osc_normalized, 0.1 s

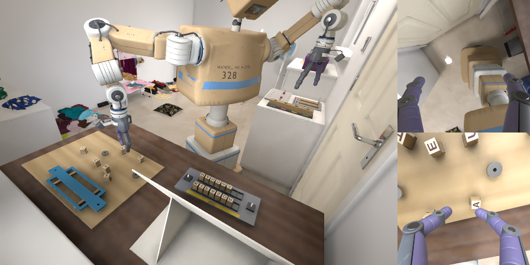R 29 -519 802, 0 1 -100, -99 -14 0, 38, tips 0 -28 146, 0 27 147. L 308 201 1090, 0 0 -100, 0 -100 0, 126, tips 0 75 146, 0 -74 147. Base. Camera 693 -632 1292, -68 50 -54, 54 84 10

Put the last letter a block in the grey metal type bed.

[-0.038, -0.012, -0.008, -0.011, -0.006, 0.031, 0.40, 0.000, 0.000, 0.000, 0.000, 0.000, 0.000, 0.000, 0.000, 0.000, 0.000, 0.000, 0.000, -1.00, 0.000, 0.000, 0.000, 0.000, 0.000, 0.000, 0.000, 0.000, 0.000]
